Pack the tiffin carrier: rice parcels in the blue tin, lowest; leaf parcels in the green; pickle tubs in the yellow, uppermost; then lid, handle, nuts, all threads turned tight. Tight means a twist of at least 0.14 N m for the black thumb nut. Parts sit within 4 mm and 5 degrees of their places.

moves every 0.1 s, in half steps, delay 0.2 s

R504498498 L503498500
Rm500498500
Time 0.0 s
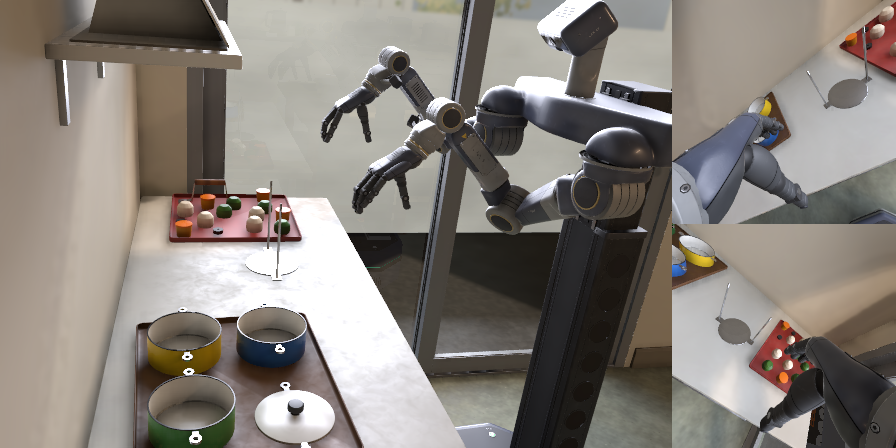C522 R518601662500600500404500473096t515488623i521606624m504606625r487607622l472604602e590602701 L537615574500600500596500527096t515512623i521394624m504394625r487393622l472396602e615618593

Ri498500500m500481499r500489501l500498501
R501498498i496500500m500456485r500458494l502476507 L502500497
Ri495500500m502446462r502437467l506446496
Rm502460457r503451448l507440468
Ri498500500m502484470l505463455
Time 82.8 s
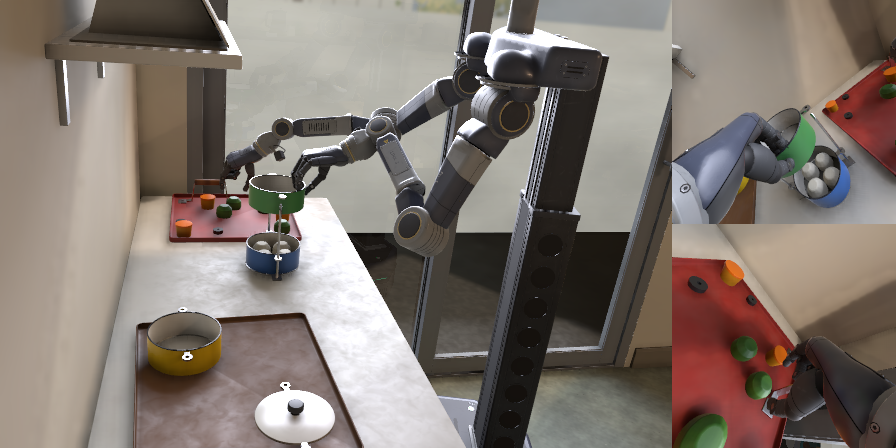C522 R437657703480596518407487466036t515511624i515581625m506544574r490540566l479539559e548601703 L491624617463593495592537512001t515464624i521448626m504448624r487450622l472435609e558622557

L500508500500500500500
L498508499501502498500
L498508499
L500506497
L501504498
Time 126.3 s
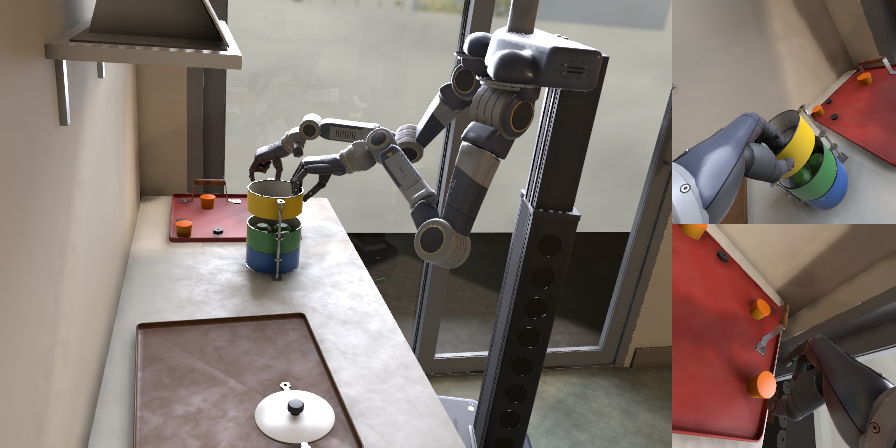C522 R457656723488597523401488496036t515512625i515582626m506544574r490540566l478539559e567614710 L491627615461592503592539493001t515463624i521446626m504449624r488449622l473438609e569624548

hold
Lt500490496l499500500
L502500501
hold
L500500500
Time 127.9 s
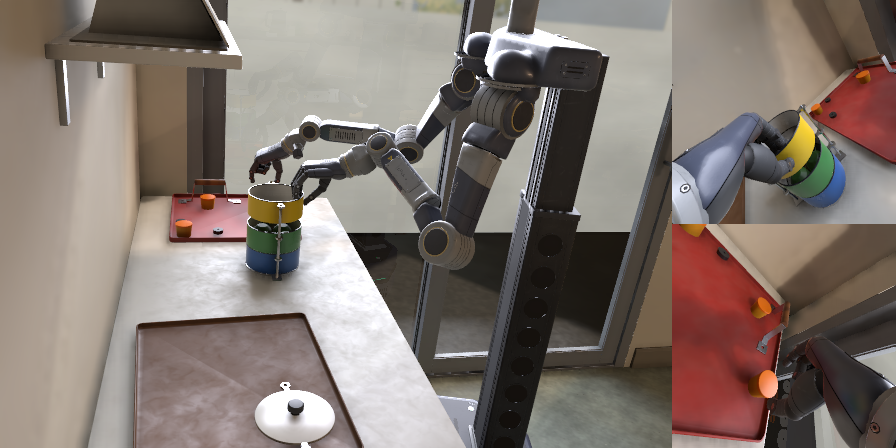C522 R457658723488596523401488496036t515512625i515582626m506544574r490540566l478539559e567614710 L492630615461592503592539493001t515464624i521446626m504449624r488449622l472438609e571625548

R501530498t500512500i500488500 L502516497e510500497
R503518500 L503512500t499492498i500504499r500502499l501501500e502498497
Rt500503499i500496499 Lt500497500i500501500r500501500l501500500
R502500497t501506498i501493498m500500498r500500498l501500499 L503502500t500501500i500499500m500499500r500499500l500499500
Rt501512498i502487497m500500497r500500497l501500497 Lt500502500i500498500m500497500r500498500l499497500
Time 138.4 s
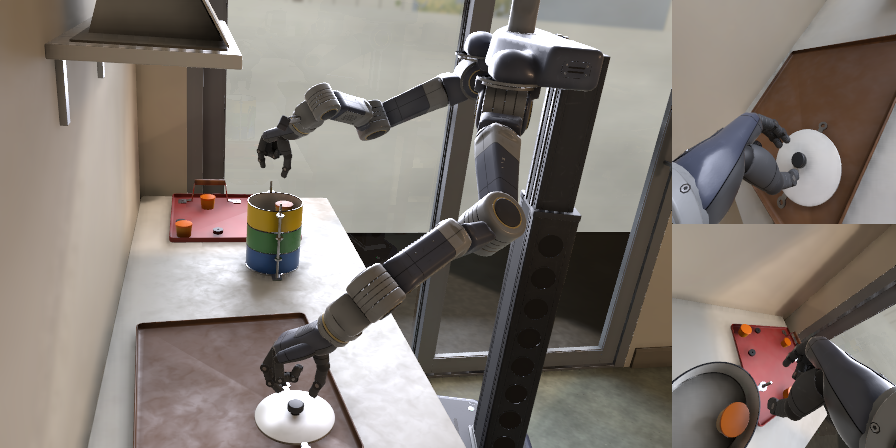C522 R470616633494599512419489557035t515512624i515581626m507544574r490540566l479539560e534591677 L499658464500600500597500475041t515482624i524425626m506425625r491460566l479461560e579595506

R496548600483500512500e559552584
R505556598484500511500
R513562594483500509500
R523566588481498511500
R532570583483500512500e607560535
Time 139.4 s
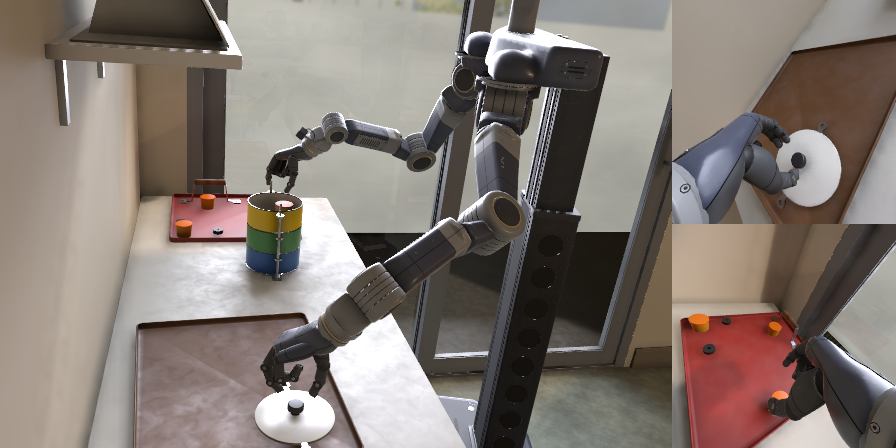C522 R473646681475595480420492560035t515512624i515581626m507544574r490540566l479539560e577620707 L499658465500600500597500475041t515482624i524425626m506425625r491460566l479461560e579595506

R508524509
hold
hold
hold
hold
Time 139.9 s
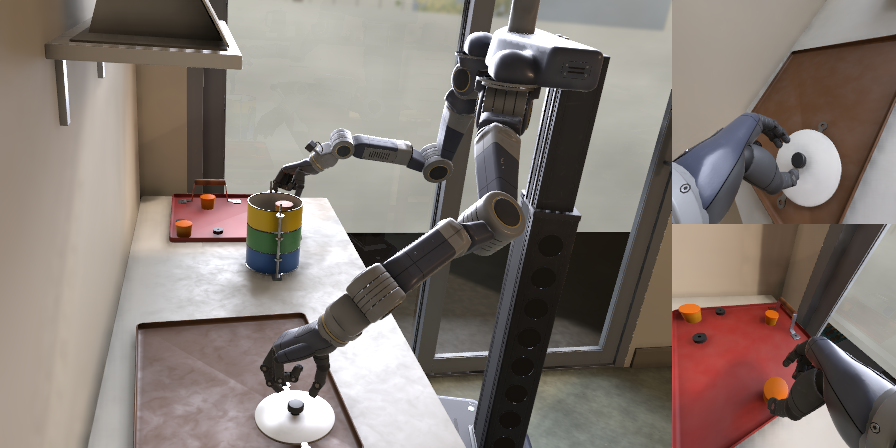C522 R476656685472592474420493560035t515512624i515581626m507544574r490540566l479539560e588625703 L499658465500600500597500475041t515482624i524425626m506425625r491460566l479461560e579595506

R502516501 L503498502
R504534501
R504544501
R503544502t500504500i500496500
R502532501t500512500i500488500
R502518501t501504500i501496500m500500499
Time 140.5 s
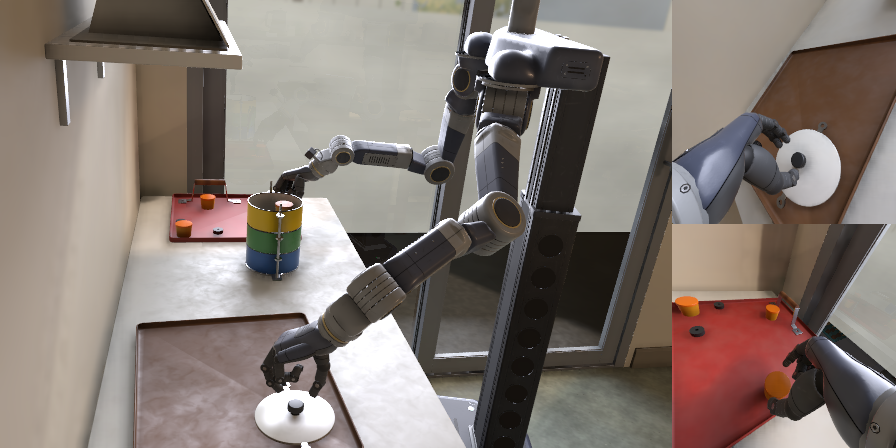C522 R476662685472592474420493560035t515512624i515581626m507544574r490540566l479539560e589626701 L499658465500600500597500475041t515482624i524425626m506425625r491460566l479461560e579595506

R502508501t500501500i500498500m500499500e496498505
Rt500501499i500495499e497496508
Rt501508499i501489498m500500498r500500498l500500498
Rt501513498i502485497m500500497r500500497
Rt501514497m500500497r500500497l501500497
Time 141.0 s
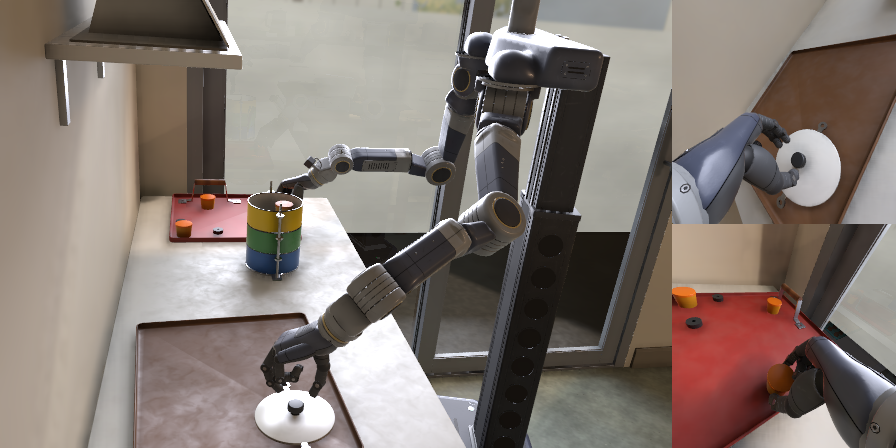C522 R476667685472592474420493560025t515518624i515574625m507543574r490540566l479539560e589626701 L499658465500600500597500475041t515482624i524425626m506425625r491460566l479461560e579595506

Rt501515497i501487497m500500497r500500497
Rm500500497r500500497l501501498
Ri501486497m500500497r500500497l501501498
R503496502m500500497r500500497l500500498
R503482502m500500497l500500498
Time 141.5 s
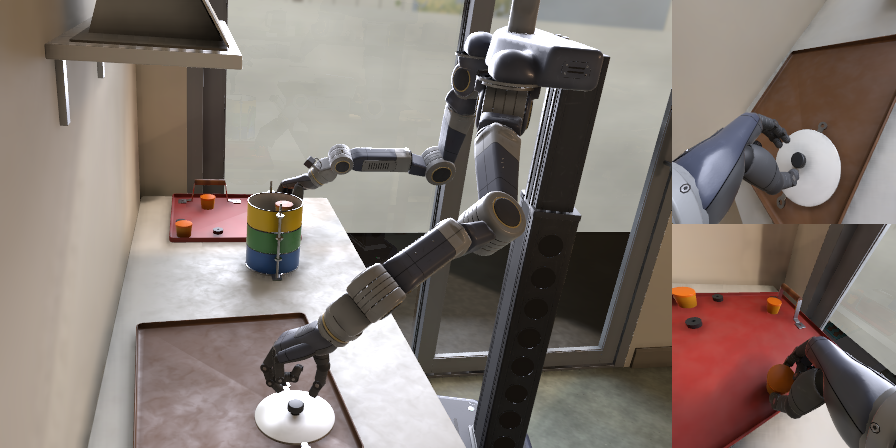C522 R476667685472592474420493560022t515520624i515571625m507543570r490540561l479540556e589626701 L499658465500600500597500475041t515482624i524425626m506425625r491460566l479461560e579595506

R503466500m500500497r500501497l500500498
R502444497
R503426490m500501498l500501498
R508416471500498500500e475488519
R512414451500496500500m500501498r499501499e467486517
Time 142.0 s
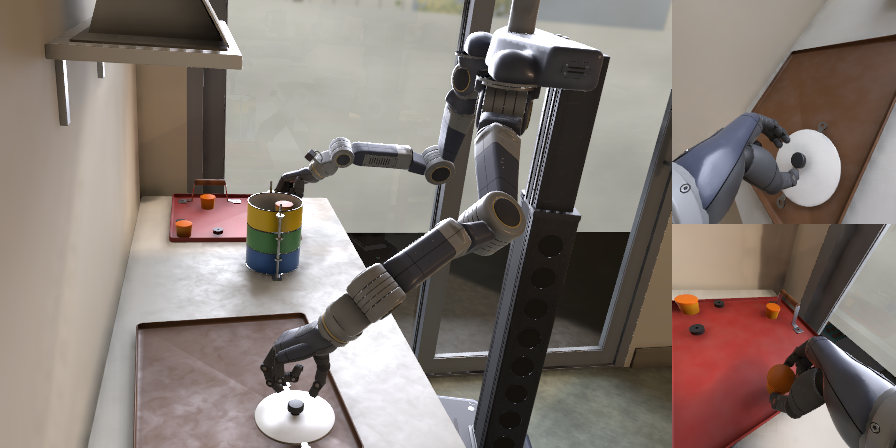C522 R477660685472592474420493560022t515520624i515571625m507543565r490541557l479540553e589625701 L499658465500600500597500475041t515482624i524425626m506425625r491460566l479461560e579595506

R513420437500496500500e459486511
R513428424e450484502
R514436417498496499500r500502499l500501500e444482497
R515444413e439480491
R514450410500496500500e434478484
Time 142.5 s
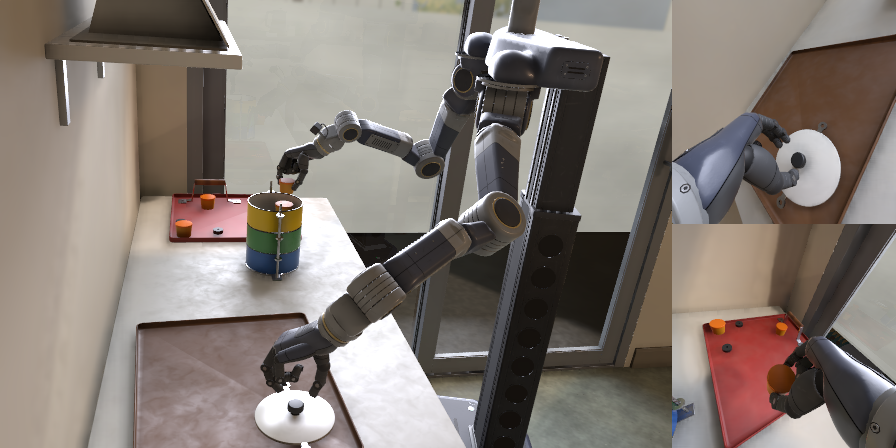C522 R479638670472592474419493558023t515520624i514571625m507545563r490542556l478541551e580622704 L499658465500600500597500475041t515482624i524425626m506425625r491460566l479461560e579595506

R512454406e430474476
R509460403500496500500e427472466
R506464404e429470458
R503470401500496500500e432466447
R497474399e438464439
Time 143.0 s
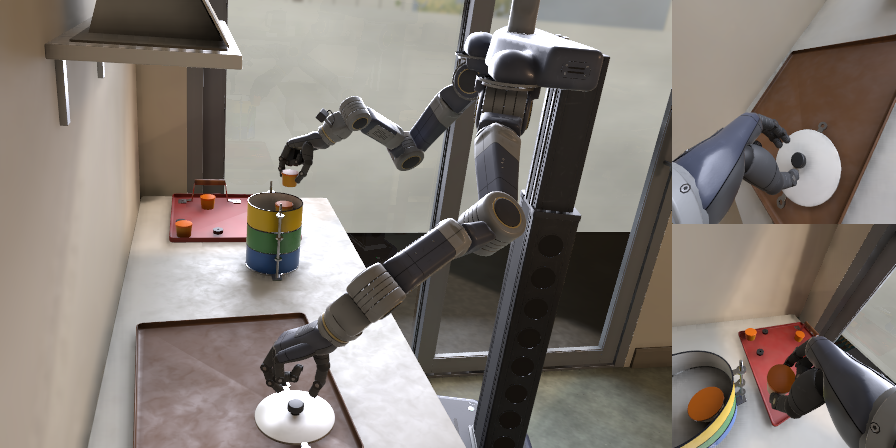C522 R482625644474593473417493555023t515520624i514571625m507545563r490543556l478542551e561616699 L499658465500600500597500475041t515482624i524425626m506425625r491460566l479461560e579595506

R492482400497496500500e443464433
R485490402e451464432
R471500414500496500500
R463508431
R462514458499498502500
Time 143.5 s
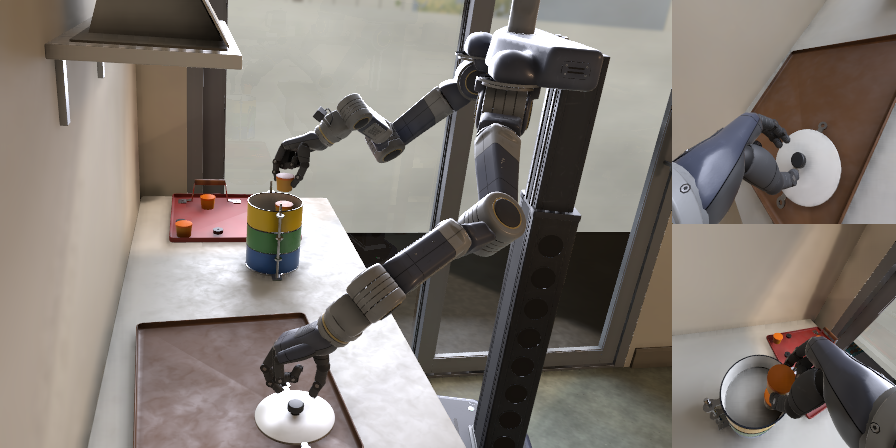C522 R480619616475593472416493553023t515520624i514571625m507545563r490543556l478542551e545606682 L499658465500600500597500475041t515482624i524425626m506425625r491460566l479461560e579595507

R469514481
R484508498
hold
R502498504
hold
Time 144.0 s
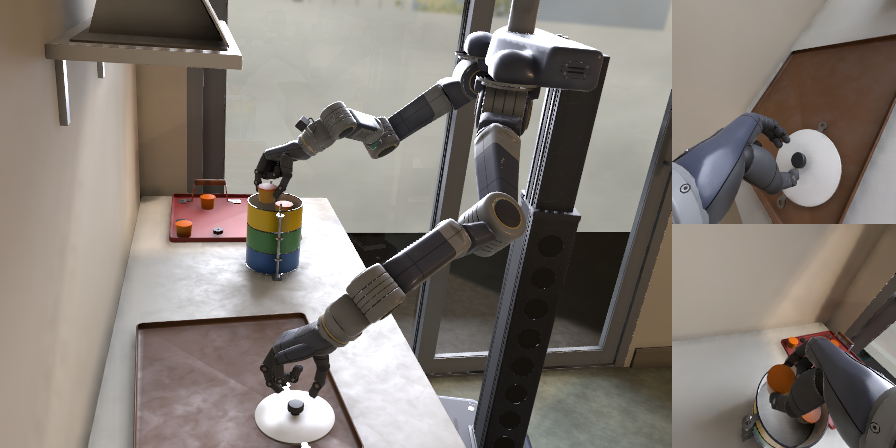C522 R471622605475593471415493552023t515520624i514571625m507545563r490543556l478542551e541602673 L499658465500600500597500475041t515482624i524425626m506425625r491460566l479461560e580595507

hold
R502512501500498500500
R500528500
R502542501
R503550502
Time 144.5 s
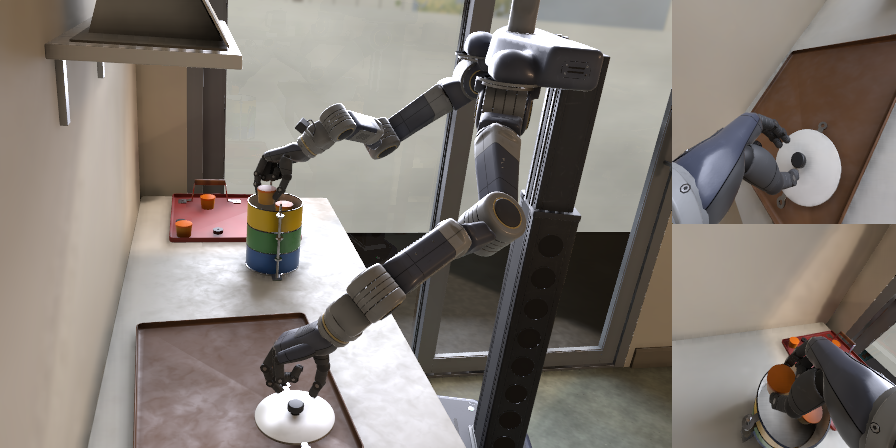C522 R471624605475593471414493551023t515520624i514571625m507545563r490543556l478542551e541602673 L499658465500600500597500475041t515482624i524425626m506425625r491460566l479461560e580595507

R503546502e508512503
R503538502e505506504
R502524501t500514497
R502516501t500511498i502490498
R503508502t500504500i501496500
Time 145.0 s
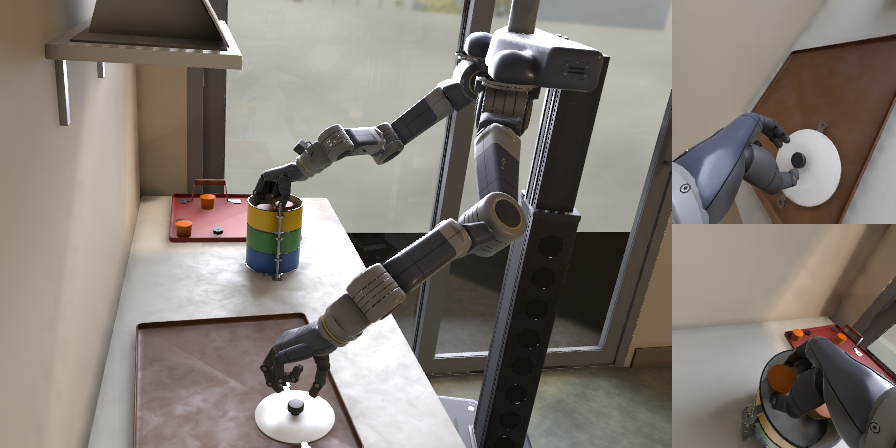C522 R471636604475593471414493551023t515520624i514571625m507545563r490543556l478542551e544606674 L499658465500600500597500475041t515482624i524425626m506425625r491460566l479461560e580595506

R503502502t501499500i500501500
Rt501498500i500502500
Rt500497500i499503500
Rt500496500i500504500
Rt500494500i500507500m500499505r500498504l501498503
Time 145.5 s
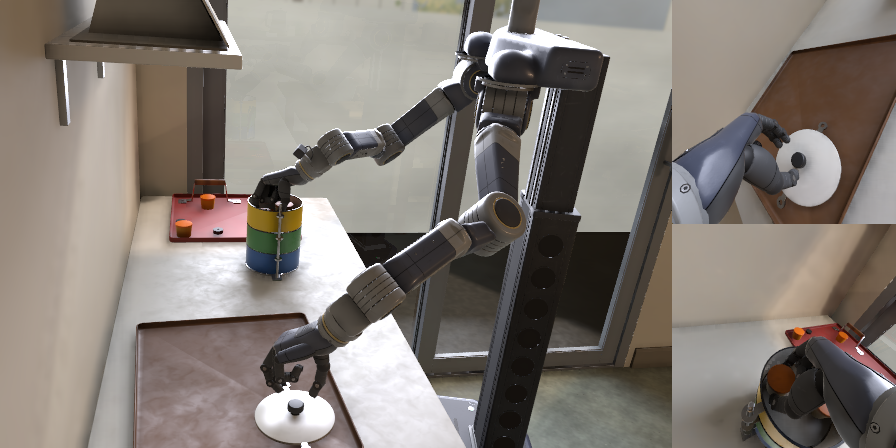C522 R470638604475592471414493551027t515517624i515574625m507545563r490543556l478542551e545606674 L499658465500600500597500475041t515482624i524425626m506425625r491460566l479461560e580595506

Rt500496500m500499506r500499503l500499503
Ri500504500m500500506r500498506l500499504
Rm500500506r500499504l500499502
Rm500500505r500500504l500500502
Rr500500502l500500502 L503496502
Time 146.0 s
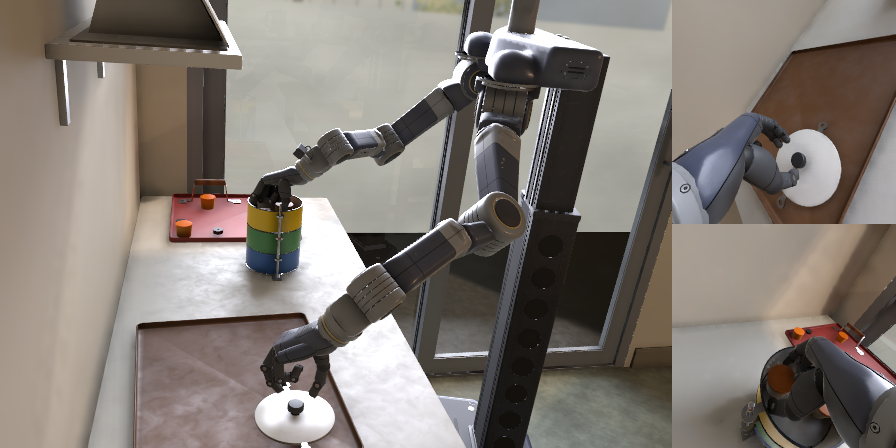C522 R470638604475592471414493551035t515512624i515581625m507544569r490541561l478541555e545606674 L499658465500600500597500475041t515482624i524425626m506425625r491460566l479461560e580595506

R503488502m500500502r500500502 L503486502
R503472502r500500502l500500502 L503472502
R503452502r500500502l501500501 L502450501
R502434501l501500501 L503432502e515476484
R502420501r500499501 L503420502e515470481
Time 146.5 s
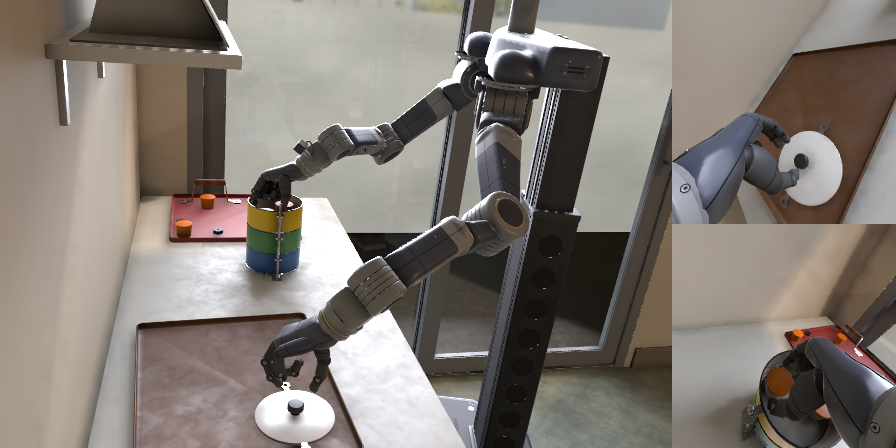C522 R471634605475592471414493551036t515512624i515581625m507544574r490541565l478540558e544606674 L499654465500600500597500475041t515482624i524425626m506425625r491460566l479461560e581595506

R503418502l500499501 L503418502e511470483
R503432502 L500432503
R502452501 L502452504
R502476501 L503474502
hold
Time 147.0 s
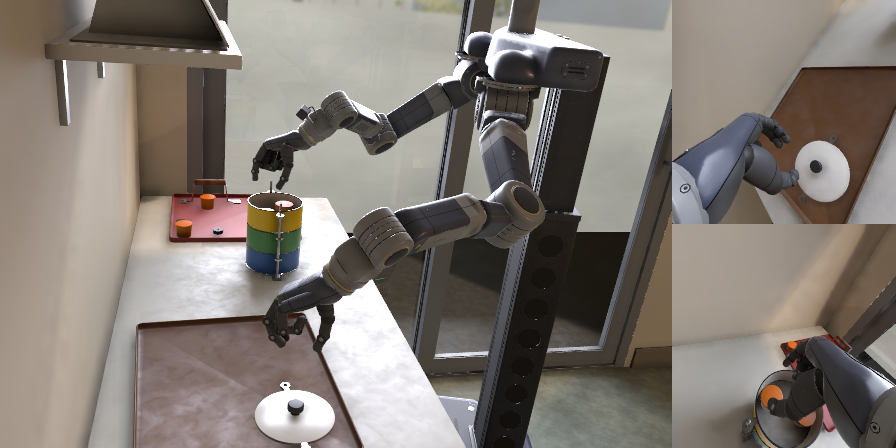C522 R471615604475592471414493551036t515512624i515581625m507544574r490540566l478539559e539599672 L499635465500600500597500475042t515482624i524425626m506425625r491460566l479461560e585588502

hold
hold
B500500504
B502498516
B504496532
B505494547
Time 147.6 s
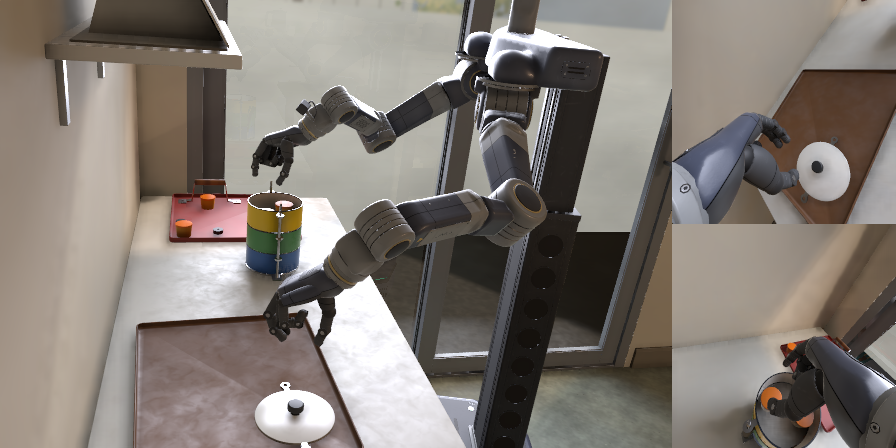C522 R471613604475592471414493551036t515512624i515581625m507544574r490540566l478539559e538598671 L500633464500600500597500476042t515482624i524425626m506425625r491460566l479461560e585587501

B506492558
B508491565
B508492566
B507493563
B506493556
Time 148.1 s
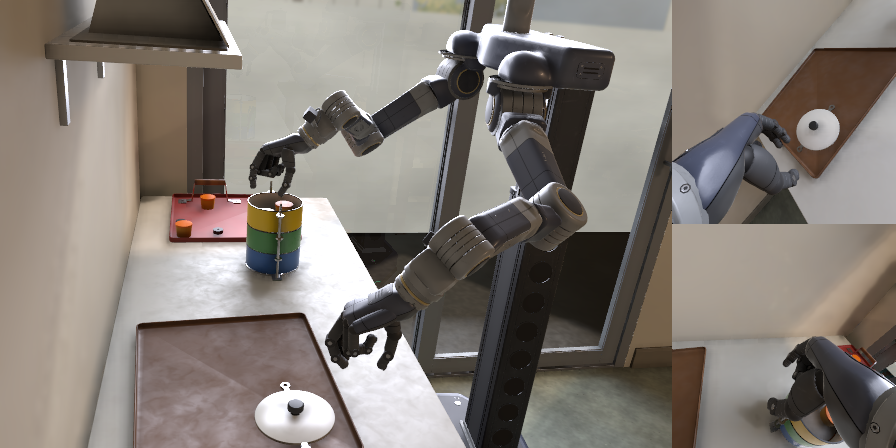C522 R473613581481592467406493534036t515512624i515581625m507544574r490540566l478539559e527598660 L528633449500600500600500494042t515482624i524425626m506425625r491460566l479461560e605587501

B505494545
B503496530
B502498513
hold
hold
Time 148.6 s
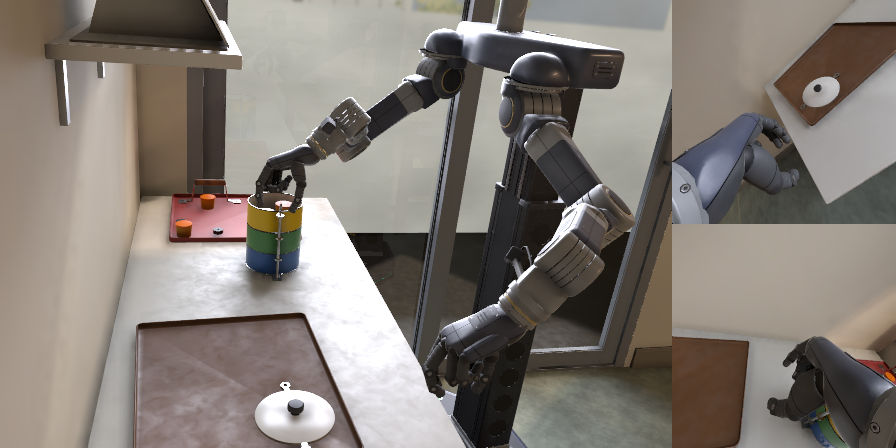C522 R481613557488593464401493516036t515512624i515581625m507544574r490540566l478539559e518598645 L559633438500600500599500513042t515482624i524425626m506425625r491460566l479461560e625587504

hold
hold
hold
R502506504e500506497 L502504504e496506499
R500518503e500518497 L500518503e496520499
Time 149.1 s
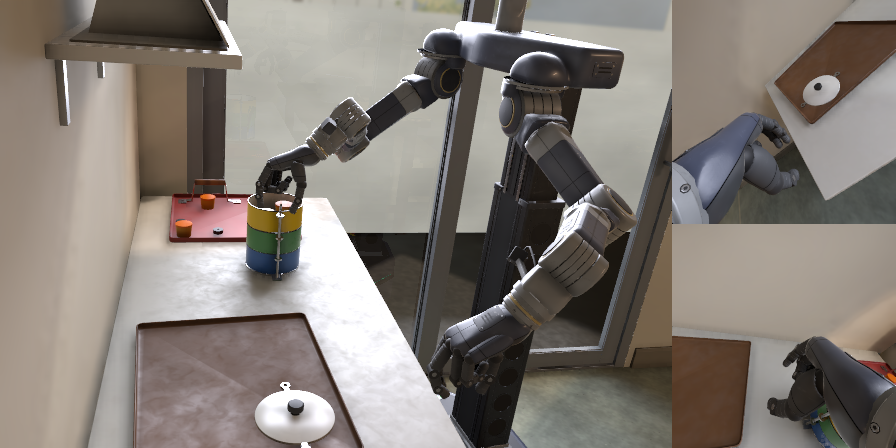C522 R480613557488592464401493515036t515512624i515581625m507544574r490540566l478539559e518598645 L559633438500600500599500513042t515482624i524425626m506425625r491460566l479461560e625587505

R500532503e500532497 L500532503e496534499
R500544503e501542498 L500544503e496542499
R500552503e503546500 L500550503e496544499
R502548504e503544500 L500546503e496544499
R502540504e501540498 L502538504e496542499
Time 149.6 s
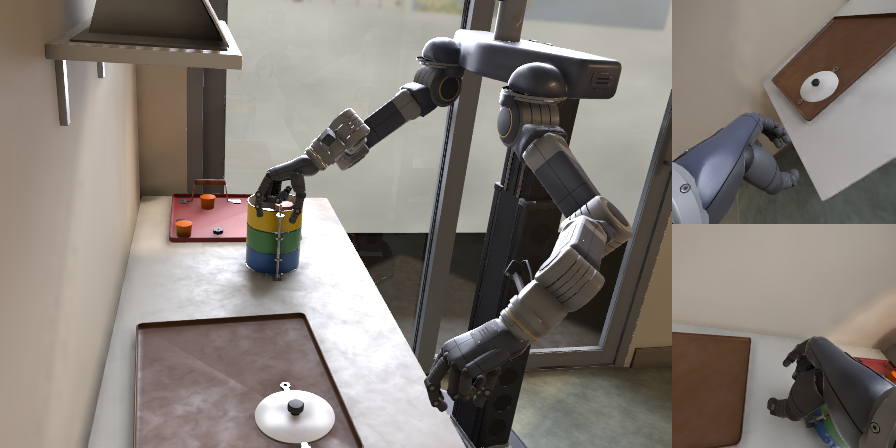C522 R480619557488592464401493515036t515512624i515581625m507544574r490540566l478539559e518605645 L559639438500600500599500513042t515482624i524425626m506425625r491460566l479461560e625594505

R502536504e500536497 L502534504e497538498
R502536501e500536497 L502536504e497538498
R502536501e500538497 L500536503e497538498
R500540503e500540497 L500540503e497540498
R502536504e500540497 L502536501e497538498
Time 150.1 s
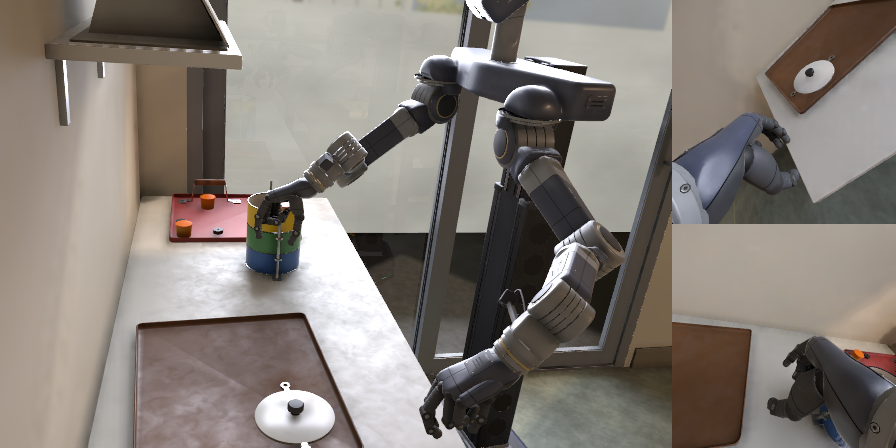C522 R480633557488592464401493515036t515512624i515581625m507544574r490540566l478539559e518616645 L559652439500600500599500513042t515482624i524425626m506425625r491460566l479461560e625606505

R502526504e496532495 L502524501e498534496
L500508503
hold
hold
hold
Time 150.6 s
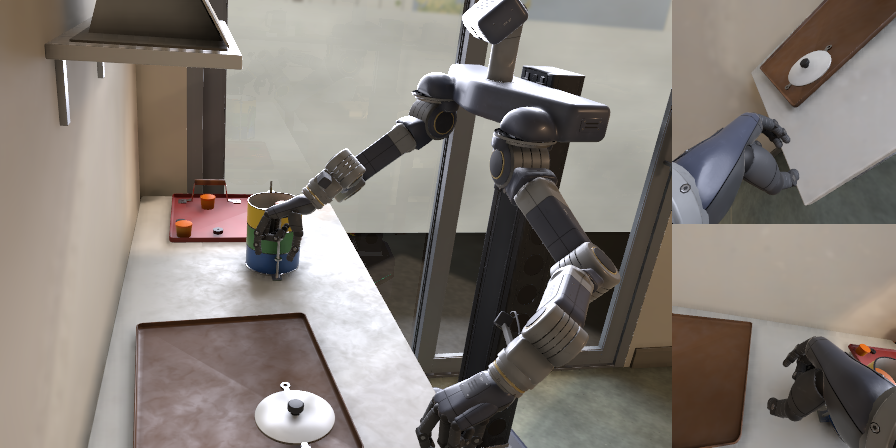C522 R480641557488593464401493515036t515512624i515581625m507544574r490540566l478539559e518625645 L559660438500600500599500513042t515482624i524425626m506425625r491460566l479461560e625615504

hold
R498484506500498500500 L492488507500502500500
R492464514502496501500 L481476511500506500500
R477452533502492501500 L461470521500510500500
R461450553503490500500 L441474530500510500500
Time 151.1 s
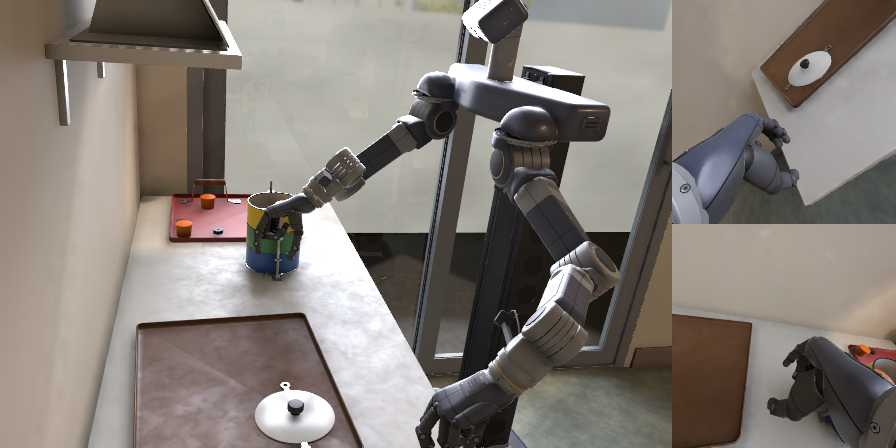C522 R480639558488593464401493515036t515512624i515581625m507544574r490540566l478539559e517625645 L559660439500600500599500513042t515482624i524425626m506425625r491460566l479461560e625614504

R445458571503488500500 L425480538500512500500
R437470581503486500500e478496564 L415484541500516500500
R434480585503486502500e483498571 L411488540500516500500
R433486587503488502500e490502568 L413492541500516500500
R434494588503488500500e497504563 L411496543499516502500
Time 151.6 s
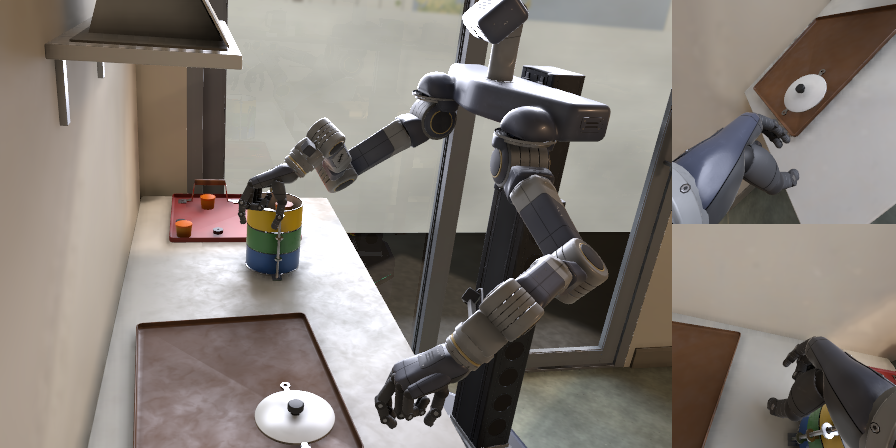C522 R468628572492593465400493505036t515512624i515581625m507544574r490540566l478539559e512622656 L541654446500600500600500501042t515482624i524425626m506425625r491460566l479461560e616612502

R434500588503486500500e501504561 L411500543499516502500
R433504587503486502500e501502557 L413502541500516500500
R433510587503488502500e502502552 L413504541500514500500
R434514588503488502500e503498548 L419508539499514502500
R434514588504488501500 L431512533499512502500
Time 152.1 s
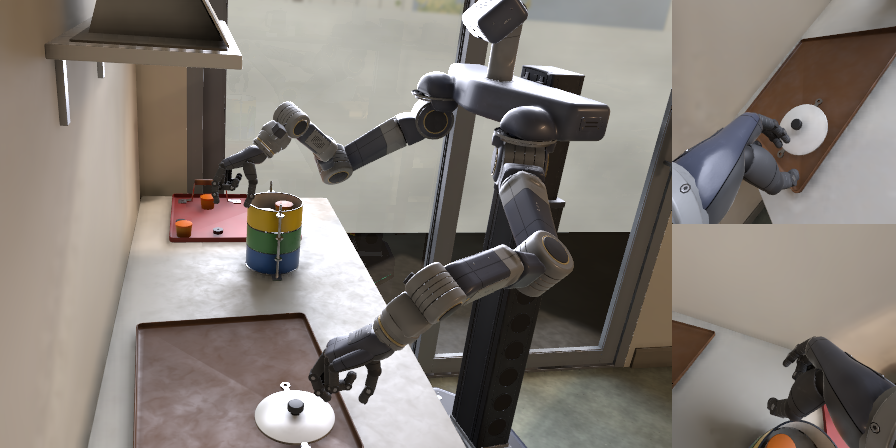C522 R449627596495594468401491491036t515512624i515581625m507544574r490540566l478539559e511623674 L516653457500600500599500486042t515482624i524425626m506425625r491460566l479461560e599609500

R435518587503488500500 L452514523499508502500
R435524584502486501500 L472516516500506500500
R435530584503486502500 L488510509500504500500
R438536583503488502500
R442544579503488502500
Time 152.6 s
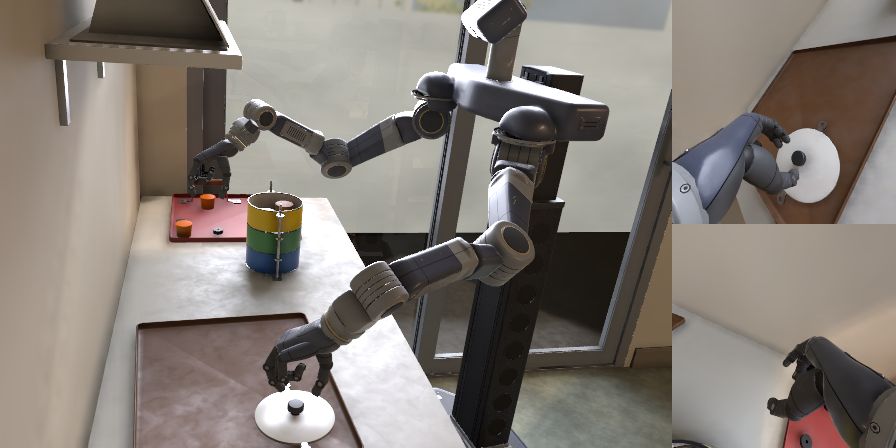C522 R433632617498595470402492480036t515512624i515581625m507544574r490540566l478539559e512622685 L500657464500600500597500477042t515482624i524425626m506425625r491460566l479461560e584607503

R445552574503488502500
R454560563503488502500
R465566549503490502500
R479558527503492502500
R493542512503494502500
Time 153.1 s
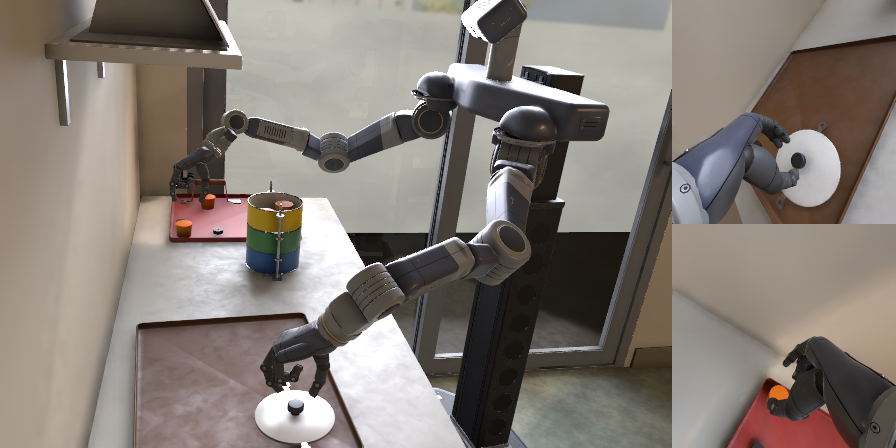C522 R415646640501596473406491467036t515512624i515581625m507544574r490540566l478539559e510619688 L499658465500600500597500475042t515482624i524425626m506425625r491460566l479461560e583607503

R500522503
hold
hold
hold
hold
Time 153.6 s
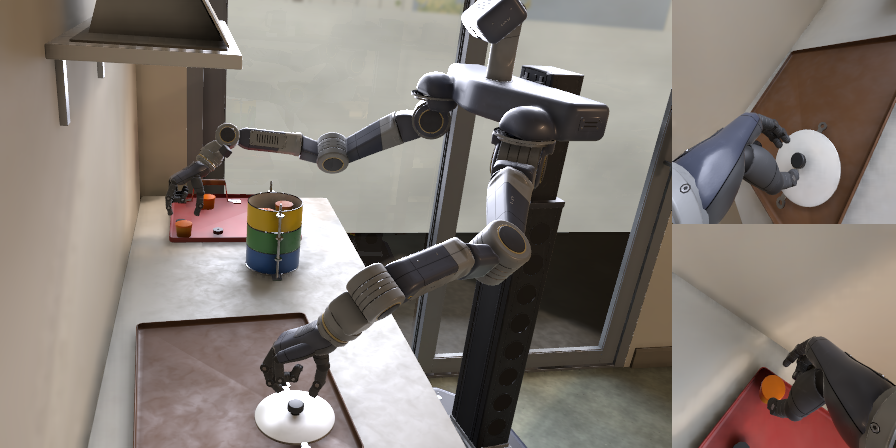C522 R412656644501597474408491462036t515512624i515581625m507544574r490540566l478539559e510619685 L499658465500600500597500475042t515482624i524425626m506425625r491460566l479461560e583607503

hold
hold
hold
R503498500
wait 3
R503514502498500499500
R504532501
R503542500
R503542500t500504500i500496500
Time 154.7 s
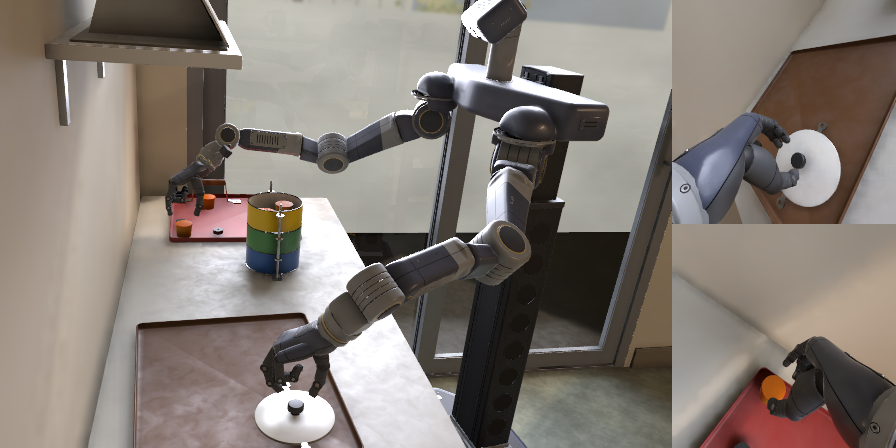C522 R412657644501597474408491463036t515512624i515581625m507544574r490540566l478539559e510619685 L499658465500600500597500475042t515482624i524425626m506425625r491460566l479461560e583607503

R503532502t500512500i500488500
R503518502t500504500i500495500
Rt501505500i501495500m500500499r500500499l501500500
Rt501509498i502491498m500500497r500500497l501500498
Rt501514497i502486497
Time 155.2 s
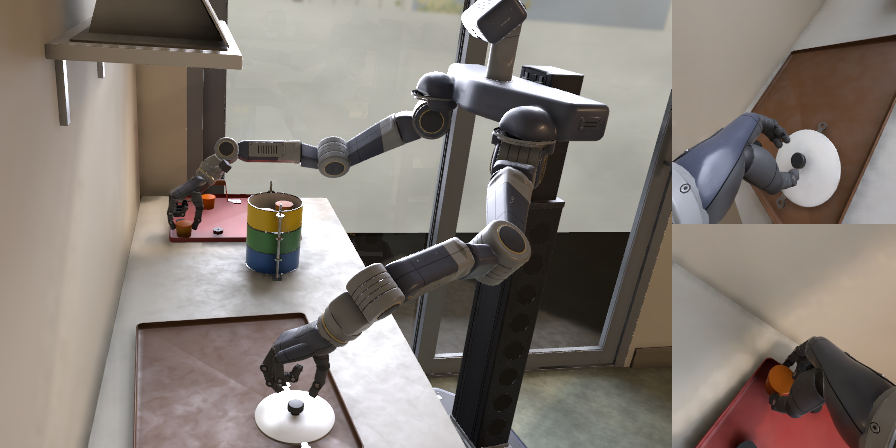C522 R412666644502597474408491463025t515518624i514574626m507544574r490540566l478539559e511621683 L499658465500600500597500475042t515482624i524425626m506425625r491460566l479461560e583607503

Rt501513498m500500497r500500497l501500497
Rt501514498i501487498m500500497r500500497
Rm500500497r500500497l501500498
Rm500500497r500500497l500500498
Rm500500497r500500497l500500498
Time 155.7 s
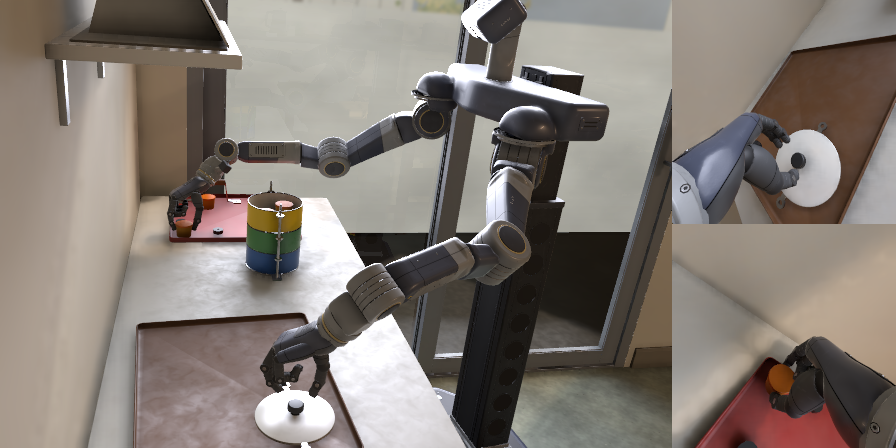C522 R412667644502597474408491463023t515520624i516572625m507544570r490540562l479539556e511621683 L499658465500600500597500475042t515482624i524425626m506425625r491460566l479461560e583607503

hold
R502484501m500500497r500501498l500501498e495490506
R503466500
R507442501500494500500
R514426495500490500500m500501498r499501499l500501499
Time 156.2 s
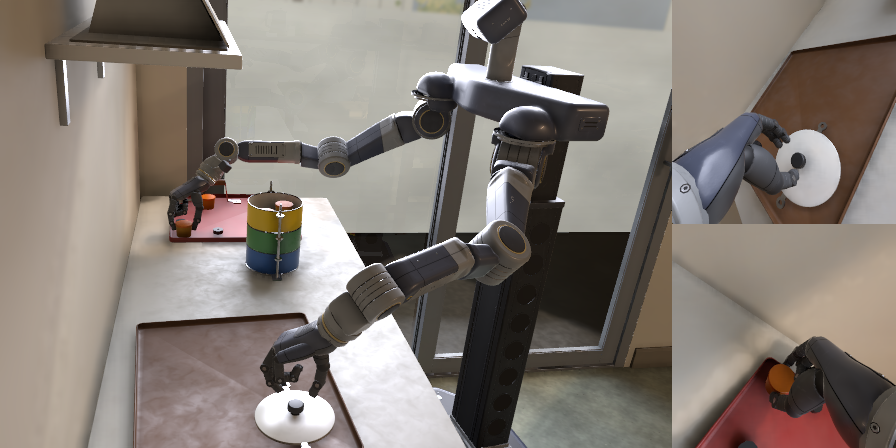C522 R412666643502597474408491463023t515520624i515573625m507544565r490540559l479540553e511621684 L499658465500600500597500475042t515482624i524425626m506425625r491460566l479461560e583607503

R529416489499486502500
R544414479500482500500
R559420473500482500500r500501499l500501499
R567426469498482499500
R574434464498480499500e505498516
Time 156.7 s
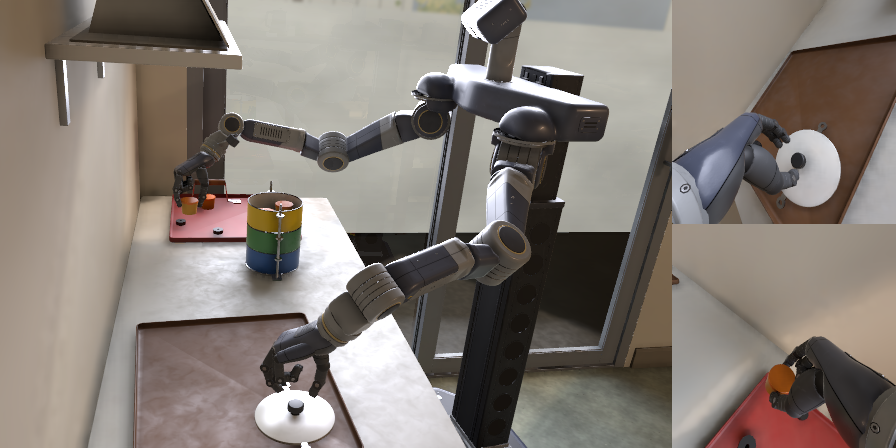C522 R417646641504597474412491453023t515520624i515573625m507545563r490541557l478541552e510618688 L499658465500600500597500475042t515482624i524425626m506425625r491460566l479461560e583607503

R578440462500480500500
R582448460501480498500
R585452459500480497500
R587456456498480499500
R588460455498480499500
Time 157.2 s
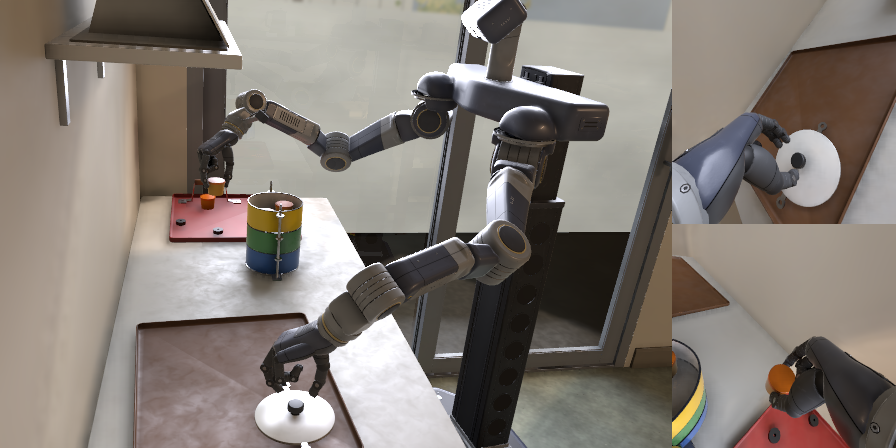C522 R437629631507597476422491439023t515520624i515573625m507545562r490542556l478542551e513620693 L499658465500600500597500475042t515482624i524425626m506425625r491460566l479461560e583607503

R590466456500480497500
R591470454500480497500
R592478453498480499500e501504493
R593486455500482500500
R585498459500482500500
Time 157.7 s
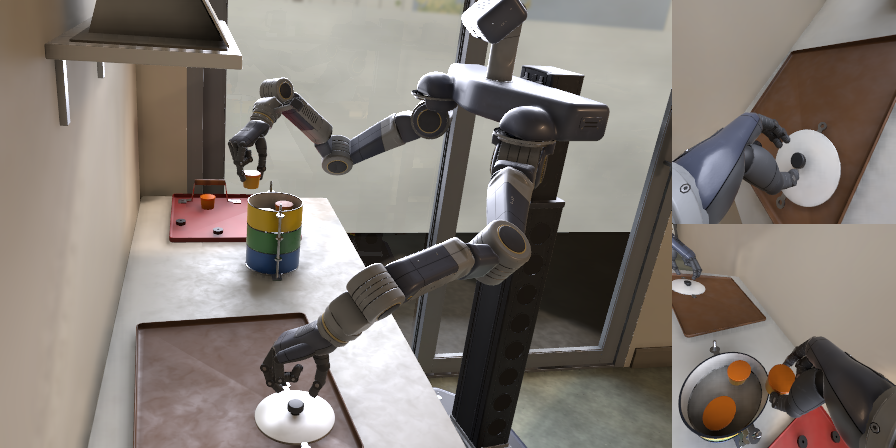C522 R462618618512597477434491425023t515520624i515573625m507545562r490542556l478542551e513622691 L499658465500600500597500475042t515482624i524425626m506425625r491460566l479461560e583607503

R573512465498484499500
R548524477500488497500
R526528490500492500500
R510518497500496500500
R503504502498498499500
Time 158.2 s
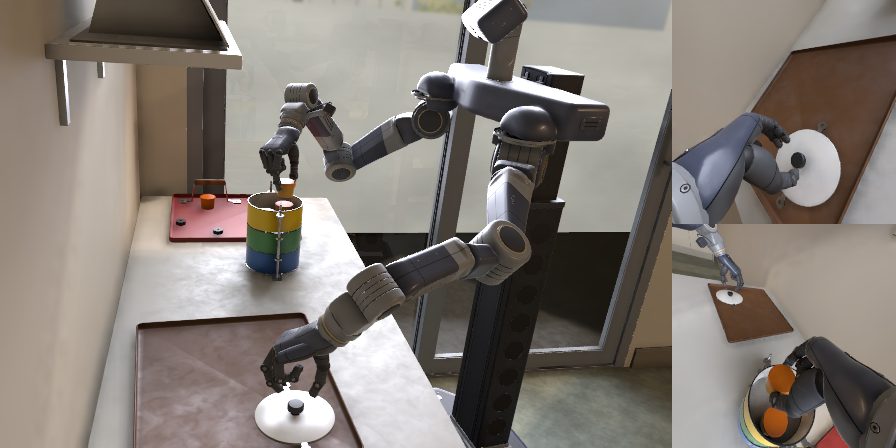C522 R482620608515597480446491416023t515520624i515573625m507545562r490542556l478542551e516626689 L499658465500600500597500475042t515482624i524425626m506425625r491460566l479461560e583607504

hold
R500498503
hold
hold
hold
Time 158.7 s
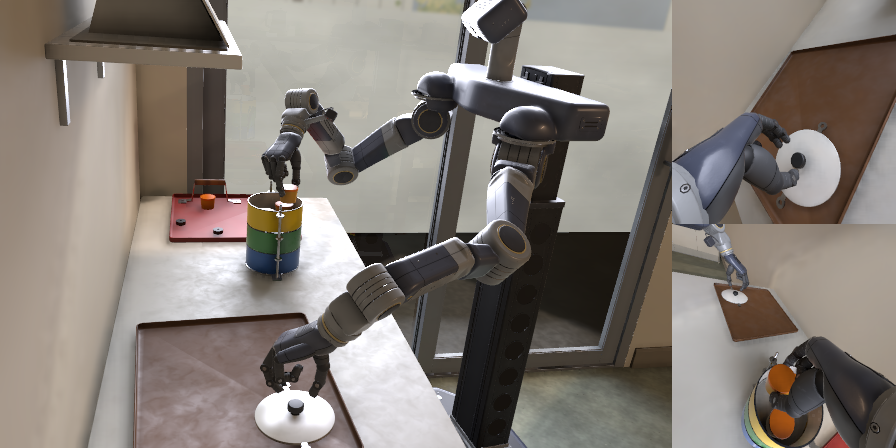C522 R483622607516596479448491415023t515520624i515573625m507545562r490542556l478542551e517628689 L499658465500600500597500475042t515482624i524425626m506425625r491460566l479461560e583607504

hold
R502500504
R501500506
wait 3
R502512501
R502528501503502500500
